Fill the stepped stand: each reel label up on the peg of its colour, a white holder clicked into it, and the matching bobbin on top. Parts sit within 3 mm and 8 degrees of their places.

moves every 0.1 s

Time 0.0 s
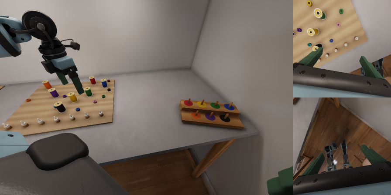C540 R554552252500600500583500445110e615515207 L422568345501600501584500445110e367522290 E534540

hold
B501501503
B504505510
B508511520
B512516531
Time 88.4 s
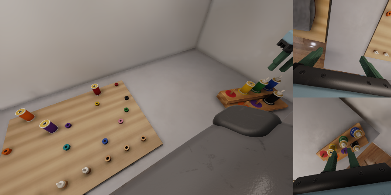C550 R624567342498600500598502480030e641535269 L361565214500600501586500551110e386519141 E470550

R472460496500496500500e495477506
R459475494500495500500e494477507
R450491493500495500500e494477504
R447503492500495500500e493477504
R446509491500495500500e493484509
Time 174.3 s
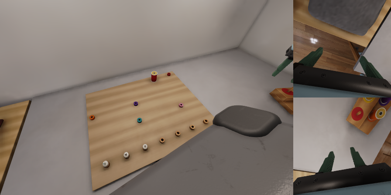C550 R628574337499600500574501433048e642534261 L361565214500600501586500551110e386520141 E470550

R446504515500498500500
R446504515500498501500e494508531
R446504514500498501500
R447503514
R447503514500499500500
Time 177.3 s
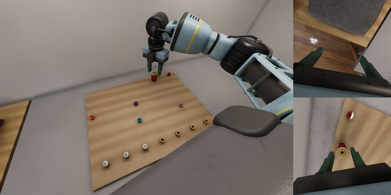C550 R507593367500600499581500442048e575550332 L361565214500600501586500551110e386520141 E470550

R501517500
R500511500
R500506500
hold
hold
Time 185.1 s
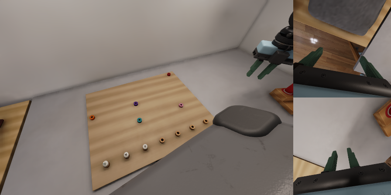C550 R607578343499600501590501457030e640537274 L361565214500600501586500551110e386520141 E470550

R446504495500494501500e493507522
R446504493500494501500
R446503491500493500500
R446504489499493500500
R446503488500494501500
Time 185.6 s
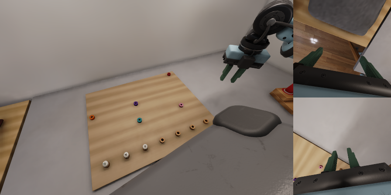C550 R578580339500600500595500469030e635540288 L361565214500600501586500551110e386520141 E470550

R447503487500494501500
R448503485500494500500
R448503482500494500500
R449503480500494501500
R450503478499494501500e467507535
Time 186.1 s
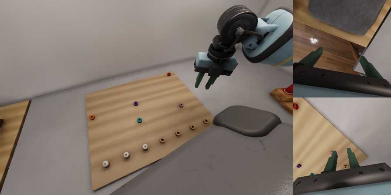C550 R550581329500600501598500480030e622545306 L361565214500600501586500551110e386520141 E470550

R451503476499494500500
R452502474500494500500
R453503471500494501500
R455503468500494501500
R457503466500493500500e450504526
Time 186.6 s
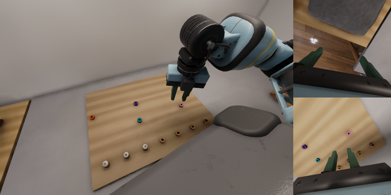C550 R524583314500600501600500491030e598549324 L361565214500600501586500551110e386520141 E470550

R459503464499493500500e450496522
R461503461499494500500e448490518
R464504459500494500500e446493515
R467506457500494501500e442498509
R471510457499494501500
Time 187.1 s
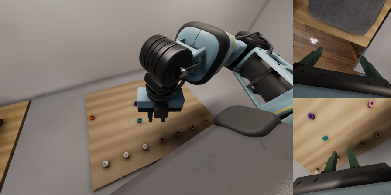C550 R504585293501600501600499503030e568546333 L361565214500600501586500551110e386520141 E470550

R475514459499494500500
R483517468499495500500
R491517482500497501500
R497513492500498501500
R500507497
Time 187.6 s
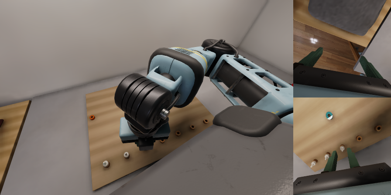C550 R496593279500600501599500510030e550551332 L361565214500600501586500551110e386520141 E470550

hold
hold
hold
R500507500
R500515500
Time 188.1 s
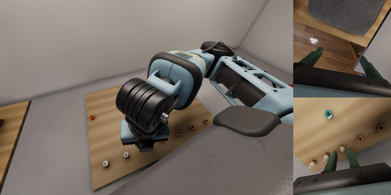C550 R496596279500600501599500511030e551553332 L361565214500600501586500551110e386520141 E470550

R500517500
R500514500
R500509500
R500505500
hold
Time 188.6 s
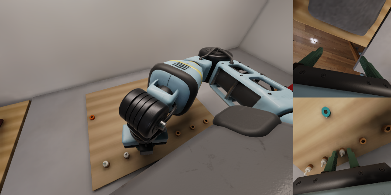C550 R496602279500600501599500510030e552557332 L361565214500600501586500551110e386520141 E470550

hold
R500500500500500500470
hold
hold
hold
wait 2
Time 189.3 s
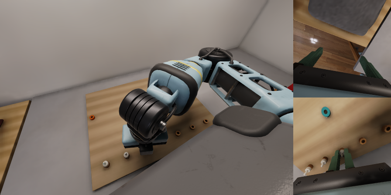C550 R496602279500600501599500510014e552557332 L361565214500600501586500551110e386520141 E470550

R500487500
R501475502e497481501
R504469510500503500500e508477503
R510471521500505500500e524480503
R519478534500507500500
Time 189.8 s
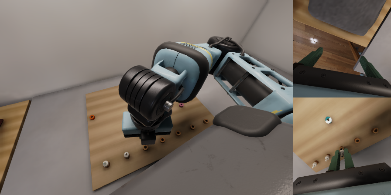C550 R498590283500600501600500507014e556549333 L361565214500600501586500551110e386520141 E470550

R527486542500508499500
R533492544500508499500
R536495543500508500500
R538496541501508500500
R541497538501507500500
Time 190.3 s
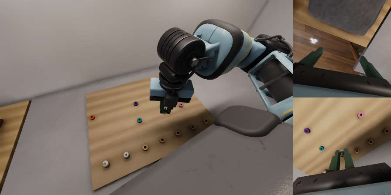C550 R516585306500600500600500492014e588547329 L361565214500600501586500551110e386520141 E470550

R543497535501507500500e554495475
R545497532500508499500e551493472
R547497529500508499500e549495468
R549497527500508500500e546495464
R550498524501508500500
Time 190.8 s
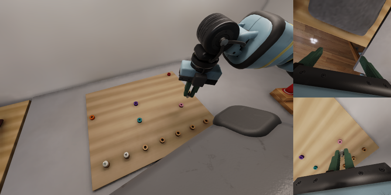C550 R540583323499600500597501478014e616545312 L361565214500600501586500551110e386520141 E470550

R551498522501508499500
R553498519500508499500
R553497517500508500500
R554497514500508500500
R554497512500507499500e521495463
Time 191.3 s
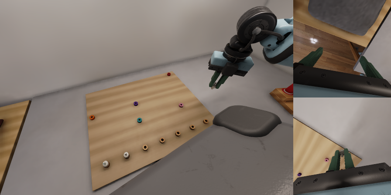C550 R569582333499600500593501463014e633541291 L361565214500600501586500551110e386520141 E470550

R555497509500507499500e517498465
R555497508500508499500
R555497506500508500500
R555498504500508500500
R555497502501508499500
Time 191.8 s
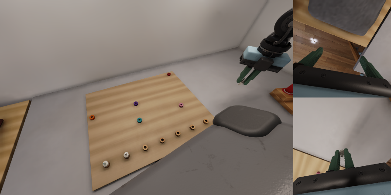C550 R598581337498600500587501451014e640539273 L361565214500600501586500551110e386520141 E470550

R556496501500508499500e506498475
R556496500500508500500e504502481
R555497499500508500500
R555496498500508499500
R555496497500507499500
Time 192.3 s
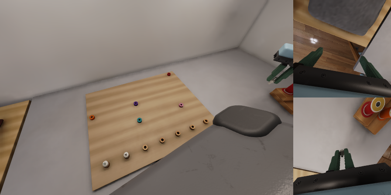C550 R629579337498600500578501438014e643538262 L361565214500600501586500551110e386520141 E470550

R555495496500507500500e501499492
R555495495500508500500e501502496
R555495494500508499500e500494499
R555495494500508499500e498485500
R554494492500508499500e498489505
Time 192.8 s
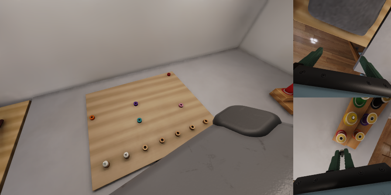C550 R658577335498600500569502427014e643535260 L361565214500600501586500551110e386520141 E470550

R554493491500508499500e498496509
R552494489500508499500e498498512
R549497487500507500500
R537509487500506500500
R524520490500505499500
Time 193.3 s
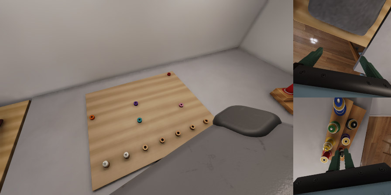C550 R685576328497600501558502419014e642533266 L361565214500600501586500551110e386520141 E470550

R513523495500503499500
R505520498
R500512500
R499504500
R500501500
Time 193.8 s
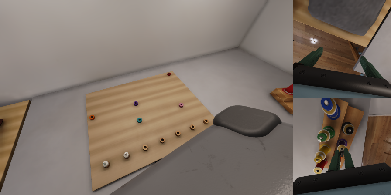C550 R688584327498600501556502417014e642536265 L361565214500600501586500551110e386520141 E470550

hold
hold
hold
R499501500
R499503501
R499505501
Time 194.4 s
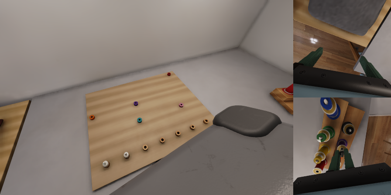C550 R688585327498600501556502417014e642536265 L361565214500600501586500551110e386520141 E470550

R499506501
R499506500
R500505500
R500505500
R500506500
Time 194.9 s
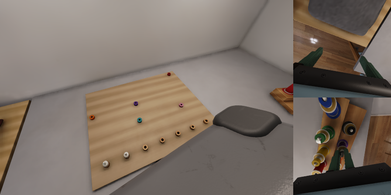C550 R688587327498600501556502417014e642537265 L361565214500600501586500551110e386520141 E470550

R500507500
R500507500
R500507500
R500507500
R500507500
